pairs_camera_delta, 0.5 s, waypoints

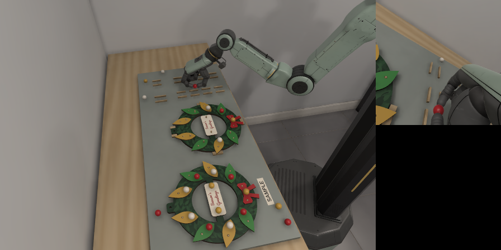R 32 -177 1156, 1 69 73, -100 -5 6, 6, tips 22 38 129, 24 71 131, 8 54 76, -13 51 68. Base. Camera 1636, -3 -69 -72

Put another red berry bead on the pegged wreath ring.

position x=-2 y=+86 z=-73 rotation rx=-0.3 ry=+0.0 rz=-0.2 grip=-6 thumb thumb_x=+1 thumb_y=+5 thumb_z=-1 index index_x=+1 index_y=-5 index_z=-2 middle middle_x=+0 middle_y=-1 middle_z=+1 ring ring_x=+0 ring_y=+0 ring_z=+0
